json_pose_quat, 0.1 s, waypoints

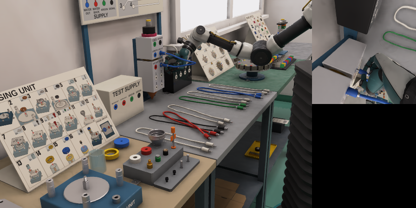R 696 -305 181, 80 60 -4, -3 -2 -100, 2, tips 17 34 106, 18 57 108, 7 45 62, -10 43 56, -22 41 51. Base. Camera 659 1238 548, 5 -94 -34, -100 -4 -4
{"arm": {"position": [0.696, -0.305, 0.181], "rotation": [0.621, -0.644, 0.323, -0.307], "gripper": 0.002, "thumb": [0.017, 0.034, 0.106], "index": [0.018, 0.057, 0.108], "middle": [0.007, 0.045, 0.062], "ring": [-0.010, 0.043, 0.056], "little": [-0.022, 0.041, 0.051]}, "base": [0.000, 0.000, 0.000]}

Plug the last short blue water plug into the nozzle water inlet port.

{"arm": {"position": [0.696, -0.308, 0.181], "rotation": [0.620, -0.645, 0.320, -0.312], "gripper": 0.000, "thumb": [0.021, 0.056, 0.092], "index": [0.023, 0.034, 0.090], "middle": [0.007, 0.044, 0.063], "little": [-0.021, 0.041, 0.051]}, "base": [0.000, -0.001, -0.001]}
